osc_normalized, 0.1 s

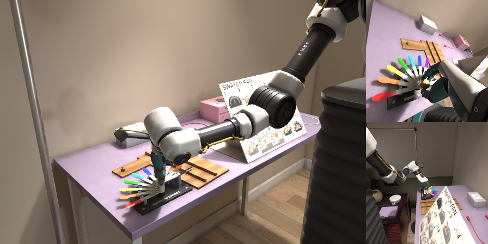R 455 -407 68, 0 0 -100, -58 -82 0, 23, tips 13 27 124, 26 64 125, 7 66 125, -10 43 56, -22 41 51. Base. Camera 858 232 508, -57 -75 -34, -79 61 -1

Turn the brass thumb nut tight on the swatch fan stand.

[0.000, 0.000, 0.000, 0.000, 0.000, 0.000, 0.22, 0.002, 0.006, 0.006, -0.007, 0.011, 0.000, 0.000, 0.000, 0.000, 0.000, 0.006, -0.006, 0.000, -0.006, 0.000, 0.000, 0.000, 0.000]
